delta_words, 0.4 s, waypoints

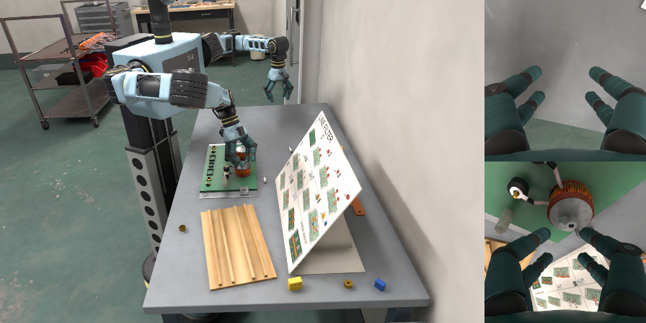R -29 634 1029, 27 90 -33, 77 0 64, 34, tips 19 -25 131, 19 25 131, -19 25 131, -19 -25 131. L 128 563 1441, 0 100 0, -95 0 -31, 56, tips 18 36 131, 19 -36 131, -19 -36 131, -19 35 131. Base. Camera 713, -3 53 85, 100 6 0

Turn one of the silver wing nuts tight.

R left 20 down 1 near 22 tipaway 0 close 1t500501500i500500501m500500500r500501500 L near 1 tipaway 0 open 1t500500500i500499500m500500500r500500500 B500501500
